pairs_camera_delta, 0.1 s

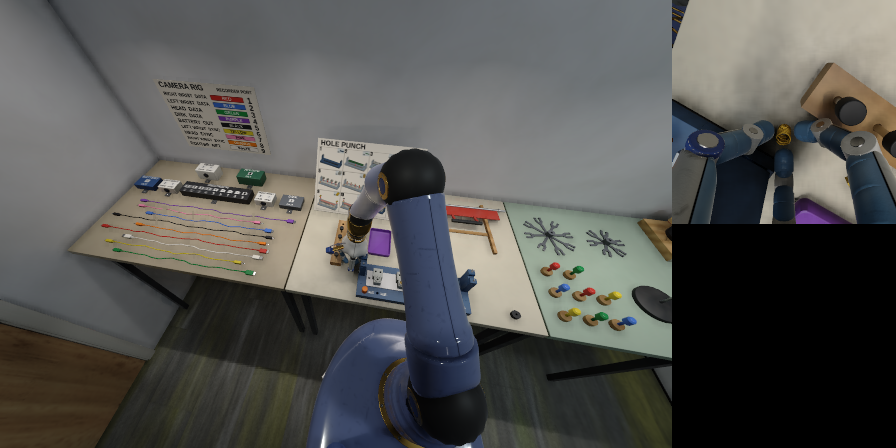R 53 143 862, -8 69 72, 12 -71 69, 22, tips 0 -19 146, 16 10 146, -16 9 147. Base. Camera 790, 0 -62 -79

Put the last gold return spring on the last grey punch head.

position x=+0 y=+0 z=+0 rotation rx=+0.1 ry=+0.0 rz=+0.0 grip=-3 thumb thumb_x=+0 thumb_y=+3 thumb_z=+0 index index_x=-2 index_y=-1 index_z=+0 middle middle_x=+2 middle_y=-1 middle_z=+0 | base forward=+0 left=+0 turn_left=+0.0
